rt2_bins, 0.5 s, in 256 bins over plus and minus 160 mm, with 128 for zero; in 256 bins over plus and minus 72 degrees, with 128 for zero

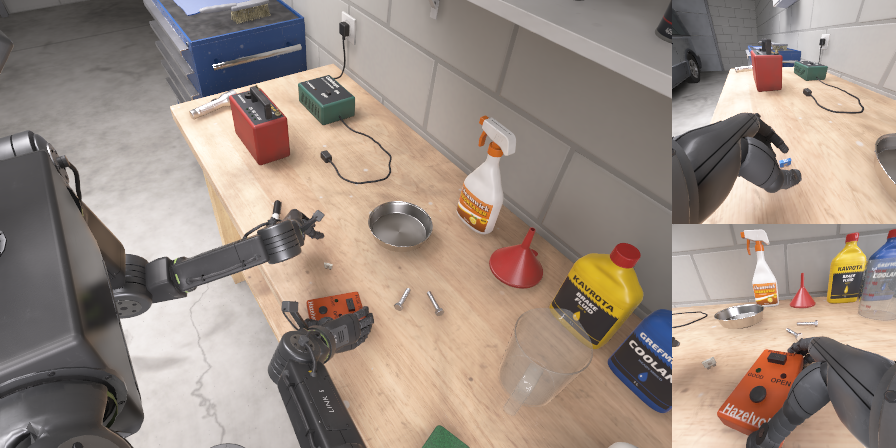R 453 62 18, 23 67 -71, 95 -30 2, 81, tips 16 -20 98, 19 99 98, 5 99 100, -9 98 98, -24 90 84. L 515 272 49, 67 2 -74, 3 -100 0, 15, tips 13 -20 105, 13 -58 105, 5 -37 62, -9 -34 55, -18 -33 50. Camera 203 -371 794, 35 61 -71, 87 -49 0

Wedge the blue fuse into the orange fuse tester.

0 128 128 128 128 128 128 0 128 127 128 128 128 128 127 128 128 127 127 128 128 128 128 129 143 107 129 128 126 239 128 120 127 129 134 127 128 128 128 128 128 128 128 128 127
